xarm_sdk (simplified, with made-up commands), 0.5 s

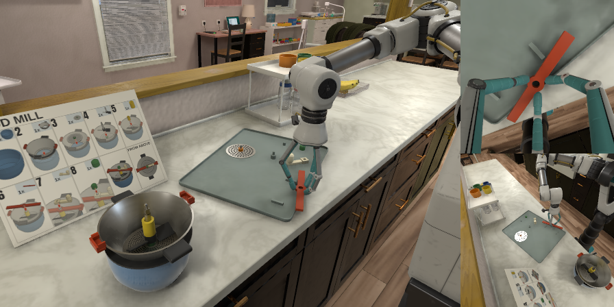R 375 -189 24, 0 0 -100, -82 -57 0, 28, tips 0 -21 199, 17 12 199, -16 10 199. Base. Camera 24 437 504, 63 -61 -48, -69 -72 2
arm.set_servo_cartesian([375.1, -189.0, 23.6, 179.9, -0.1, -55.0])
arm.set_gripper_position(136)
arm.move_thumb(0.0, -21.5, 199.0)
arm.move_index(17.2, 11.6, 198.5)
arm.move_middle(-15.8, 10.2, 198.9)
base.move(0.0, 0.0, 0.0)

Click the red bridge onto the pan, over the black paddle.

arm.set_servo_cartesian([375.2, -189.4, 36.0, 179.9, -0.1, -55.0])
arm.set_gripper_position(68)
arm.move_thumb(0.0, -13.5, 196.9)
arm.move_index(13.3, 4.6, 196.5)
arm.move_middle(-10.5, 3.2, 196.4)
base.move(0.0, -0.2, 0.0)
